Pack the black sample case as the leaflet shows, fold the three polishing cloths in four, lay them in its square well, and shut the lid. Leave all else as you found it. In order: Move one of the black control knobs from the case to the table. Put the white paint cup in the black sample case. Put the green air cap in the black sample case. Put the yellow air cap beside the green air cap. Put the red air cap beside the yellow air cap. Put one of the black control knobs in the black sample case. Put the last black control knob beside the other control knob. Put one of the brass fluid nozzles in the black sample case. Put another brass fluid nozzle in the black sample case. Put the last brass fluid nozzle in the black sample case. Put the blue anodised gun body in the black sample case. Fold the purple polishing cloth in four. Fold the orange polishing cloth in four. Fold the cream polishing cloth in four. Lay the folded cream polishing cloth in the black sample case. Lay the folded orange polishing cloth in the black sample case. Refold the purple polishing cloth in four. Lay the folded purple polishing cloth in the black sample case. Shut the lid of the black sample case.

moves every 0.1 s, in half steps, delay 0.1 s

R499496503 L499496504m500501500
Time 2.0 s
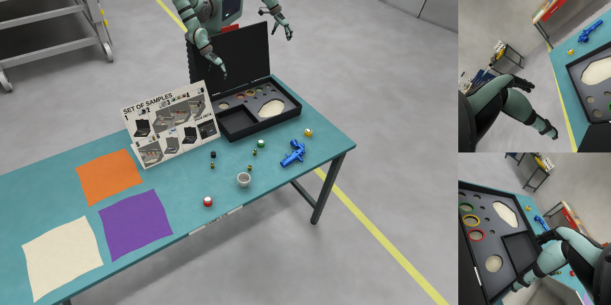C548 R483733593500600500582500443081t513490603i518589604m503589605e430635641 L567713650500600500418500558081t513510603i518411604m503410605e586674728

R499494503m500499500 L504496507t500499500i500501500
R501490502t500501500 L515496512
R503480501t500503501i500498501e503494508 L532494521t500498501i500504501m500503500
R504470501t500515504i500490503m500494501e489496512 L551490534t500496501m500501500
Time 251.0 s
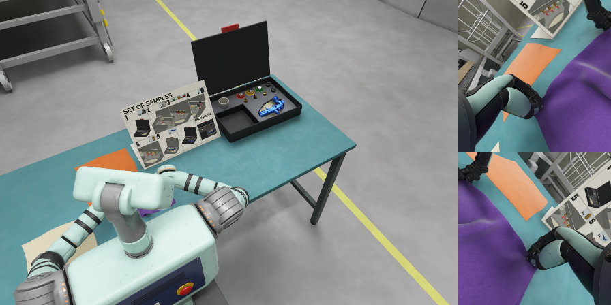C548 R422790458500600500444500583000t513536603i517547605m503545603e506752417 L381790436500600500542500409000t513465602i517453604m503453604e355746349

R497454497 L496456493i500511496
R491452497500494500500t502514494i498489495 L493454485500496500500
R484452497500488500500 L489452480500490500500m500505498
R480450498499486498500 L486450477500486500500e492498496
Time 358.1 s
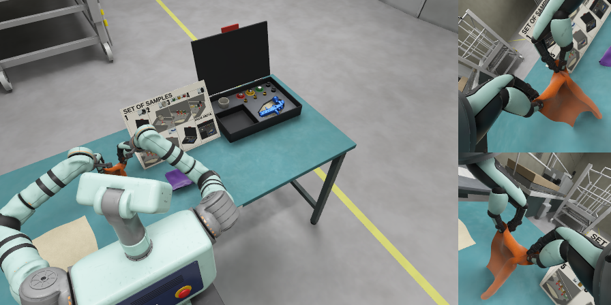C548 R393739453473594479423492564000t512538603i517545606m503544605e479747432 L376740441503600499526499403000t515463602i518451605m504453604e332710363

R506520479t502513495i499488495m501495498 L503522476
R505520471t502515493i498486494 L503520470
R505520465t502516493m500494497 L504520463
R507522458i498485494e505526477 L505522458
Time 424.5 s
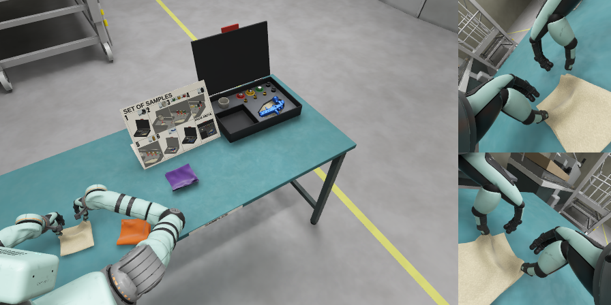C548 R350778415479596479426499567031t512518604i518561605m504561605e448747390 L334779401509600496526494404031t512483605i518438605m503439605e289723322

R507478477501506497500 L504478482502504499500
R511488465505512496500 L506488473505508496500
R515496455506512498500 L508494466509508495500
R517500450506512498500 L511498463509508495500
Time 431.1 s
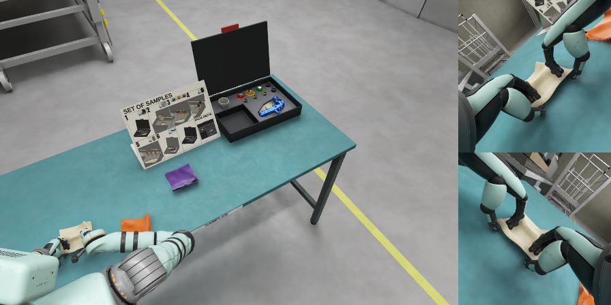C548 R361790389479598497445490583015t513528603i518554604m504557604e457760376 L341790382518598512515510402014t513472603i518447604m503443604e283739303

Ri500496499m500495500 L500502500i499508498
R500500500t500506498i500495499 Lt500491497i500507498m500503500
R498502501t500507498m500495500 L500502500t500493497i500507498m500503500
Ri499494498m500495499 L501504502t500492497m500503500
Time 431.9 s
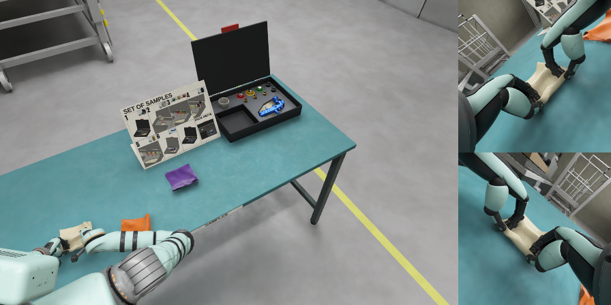C548 R360791390479598498444490583002t514535602i517549604m504550603e456760376 L341790383518597513515510402000t515464601i517452604m503451603e283739303

Rt500510496i500491497 Lm500503500
R500502500m500497500 Li500509497
Lt500489496
hold
Rt500510496i500490497m500498500 Li499510496
Lt500488495
Rt500511496m500497500 Lm500503499
R501498502i499490496 L500500500
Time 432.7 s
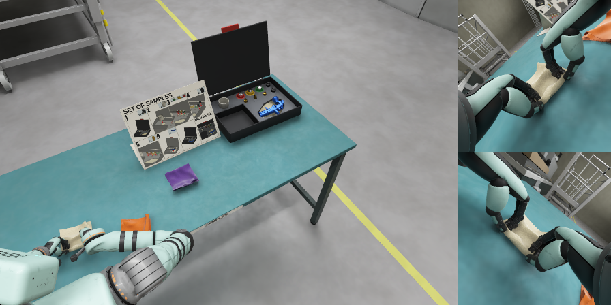C548 R359790390479598498445490583000t514536602i518549605m504547603e456760376 L341790383518597513515510402000t515464602i518452604m503453603e283739304

R501488502m500497499 L498490501
R499480503t500512495i499490496 L499482503
R498476501m500496498 L500476500
R498472501 L499474498
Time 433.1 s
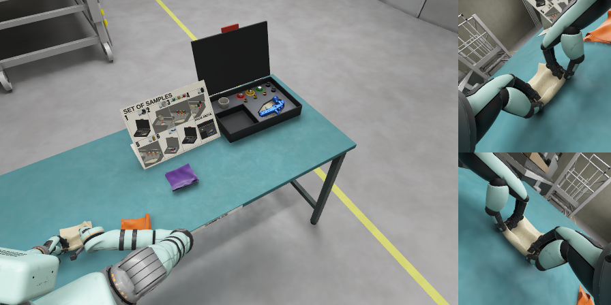C548 R359789391479598497445491583000t514536602i518548604m503547604e456760377 L341789384518598512515510402000t515464602i517452604m503453604e283738304

R497470499 L498470501
R494468502500498500500 L494466502500498500500
R489462506500496500500 L491462503500496500500
R487456506500496500500 L489458504500494500500
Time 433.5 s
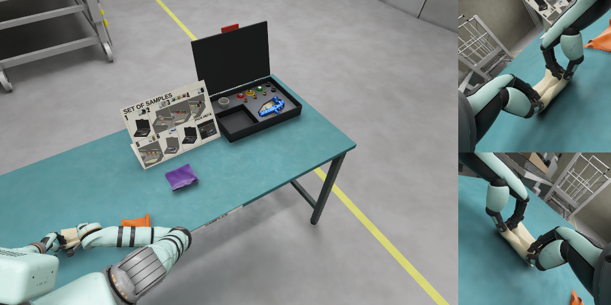C548 R358782392479598497444490582000t514536602i518548604m503545603e454759379 L340782384518598513516510402000t515464602i517452604m503453604e281735305

R485452507500496500500i498490496 L487454504500494500500
R484452508500494500500e479476526 L487452504500496500500e488466508
R484452508500494500500t501512495i499490496e480474528 L486450503500496500500
R485450507500494500500 L486452503498494501500
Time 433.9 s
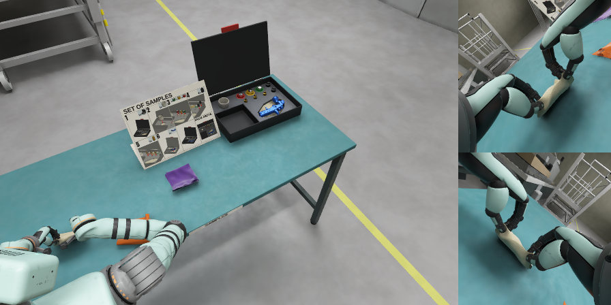C548 R355774393479598496442491581000t514536602i517548604m503545603e449755384 L338774385518598513519510402000t515464602i517452604m503453604e279729306

R485450507500494500500 L486452503498494501500
R486452503500494500500 L487452500500494500500
R487454498500496500500 L490452495500494500500
R488454496500496500500 L489452491500494500500
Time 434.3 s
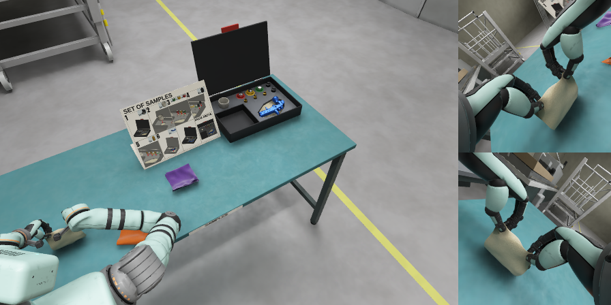C548 R351762395480598495437491577000t514536602i518548604m503545603e444750388 L334763386517598514524509403000t515464602i517452604m503453604e277722307

R487452494501494502500 L491454490500496500500
R487452492501494502500 L491454490500496500500
R487452494500494500500 L490452489500494500500
R489456493500494500500 L491456490501494502500
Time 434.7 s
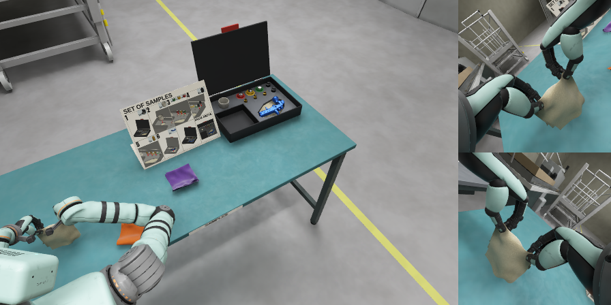C548 R348752394479598495435490575000t514536602i518548604m503545603e439745392 L331753385517598514528509404000t515464602i517452604m503453604e274715306

R491462492500496500500 L493462492500496500500
R494470496500498500500 L496470493
R495476497500498500500 L496478495500498500500
R497486497 L499486496
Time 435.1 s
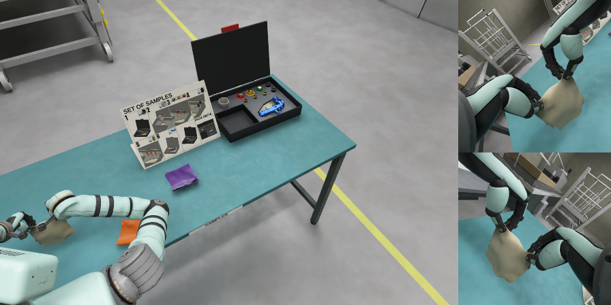C548 R346745393480598494432490573000t514536602i518548604m503545603e435740395 L329745383516598515531509405000t515464602i517452604m503453604e273710305

hold
L501496497
hold
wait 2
B500499500
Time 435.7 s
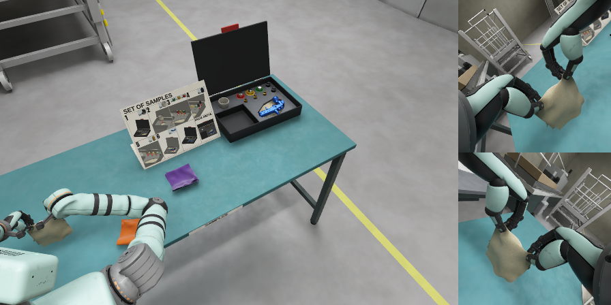C548 R346743393480598494432490572000t514536602i518548604m503545603e434739396 L329743383516598515531510406000t515464602i517452604m503453604e273709305

B500496500
R504496499 B500491500
B501485500
B501480500
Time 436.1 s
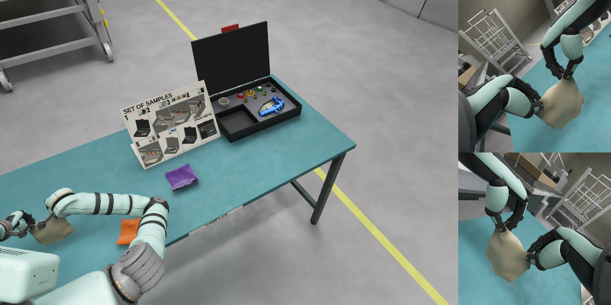C548 R347743394480598494432491572000t514536602i518548604m503545603e436739397 L331743384516597515531510406000t515464602i517452604m503453604e274709306

B501476500
B501471500
B502466500
B502462499
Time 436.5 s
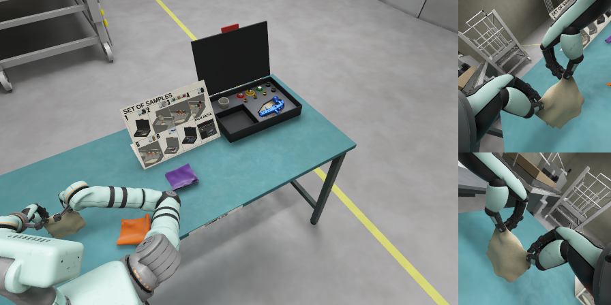C548 R358743401480598494432491572000t514536602i518548604m503545603e445739403 L341743391516598515531510406000t515464602i517452604m503453604e283709312

B502459499
B502455500
B502450500
B502446500
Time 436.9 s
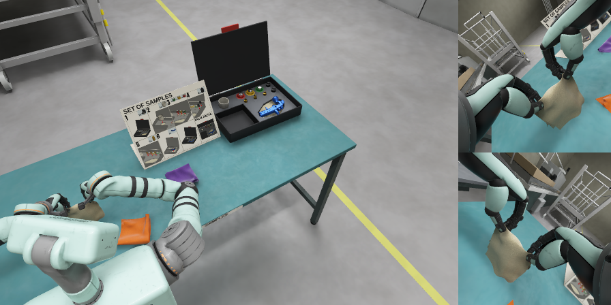C548 R374743412480598494432491573000t514536602i518548604m503545603e460739413 L357743401516597515531510405000t515464602i517452604m503453604e299709322

B503443500
B503441499
B502438499
B503435500
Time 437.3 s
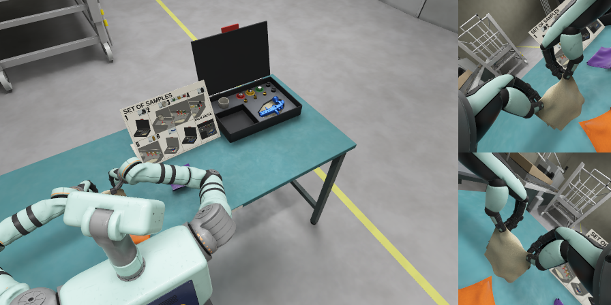C548 R396743426480598494432491573000t514536602i518548604m503545603e481739427 L379743416516598515531509405000t515464602i517452604m503453604e320709336

B503433500
B503432499
B503430499
B503428500
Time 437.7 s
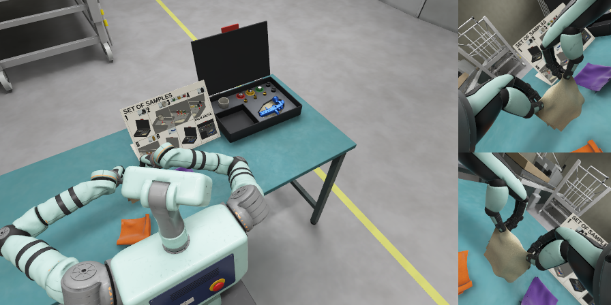C548 R418743441480598494432490573000t514536602i518548604m503545603e506739443 L401743430516598515531510405000t515464602i517452604m503453604e345709353

B503428500
B503428500
B504427499
B504427499
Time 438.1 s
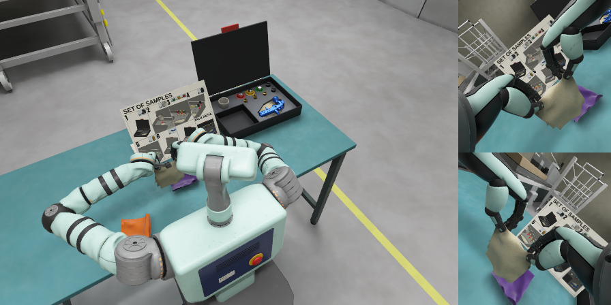C548 R449743461480598494432490573000t514536602i518548604m503545603e533739461 L432743450516598515531510405000t515464602i517452604m503453604e372709371

B503428500
B503429500
B503431499
B503432499
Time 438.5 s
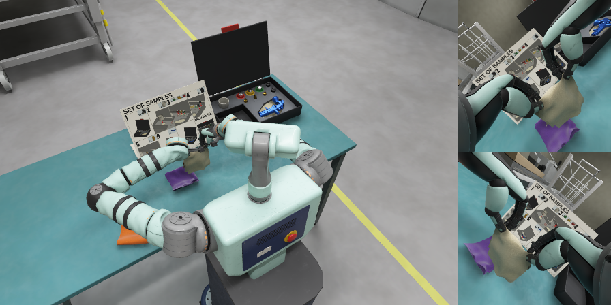C548 R476743479480598494432490573000t514536602i518548604m503545603e561739478 L459743469516598515531509405000t515464602i517452604m503453604e399709389

B503434500
B503436500
B503439500
B502441500
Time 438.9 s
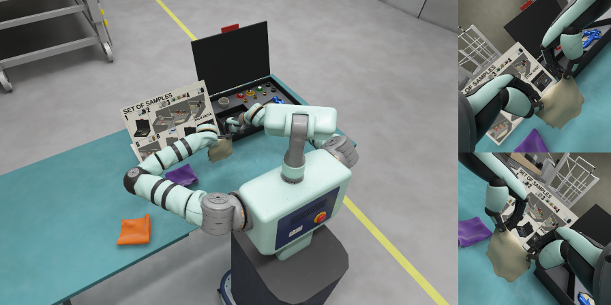C548 R501743495480598494432490573000t514536602i518548604m503545603e586739495 L484743485516598515531509405000t515464602i517452604m503453604e424709405

B502444499
B503448499
B502452500
B502455500
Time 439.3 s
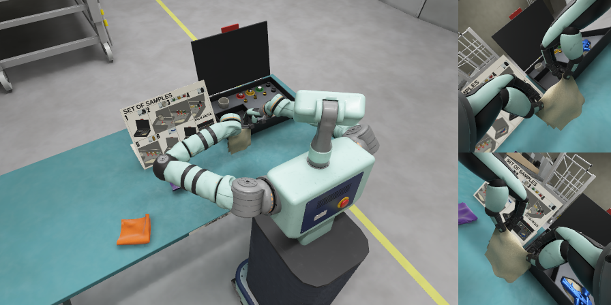C548 R519743507479598494432490573000t514536602i518548604m503545603e607739508 L502743497516598515530510405000t515464602i517452604m503453604e445709419

B502459500
B502464500
B501468500
B501472500
